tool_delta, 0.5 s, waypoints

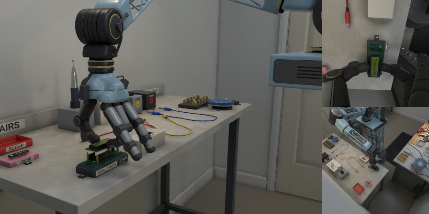R -137 250 743, 0 100 0, 86 0 -51, 26, tips 0 -27 158, 30 114 166, 0 22 160, -30 118 163. Base. Camera 306, 0 21 98, 100 -1 0

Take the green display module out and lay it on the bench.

R507461468500500500485t500503498i500500500m500493498r500501499 B500500500
